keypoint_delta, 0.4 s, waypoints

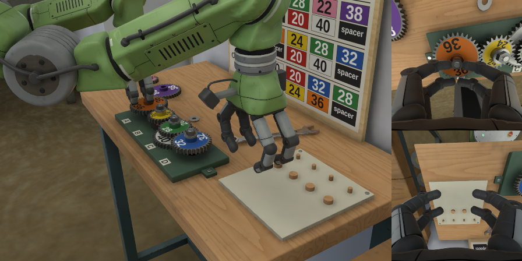R 71 361 579, 0 100 0, -47 0 88, 55, tips 19 -35 136, 18 36 135, -18 35 135, -18 -35 135. L -164 411 942, 0 100 0, 32 0 -95, 15, tips 18 16 130, 18 -15 130, -18 -9 130, -18 9 129. Base. Camera 466, -3 47 88, 100 7 0

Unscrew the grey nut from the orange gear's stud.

R500500500503501496499501504t500499500i500501501m500500500r500500500 L502498510481501488518501511t500504501i500495501m500491501r500509501
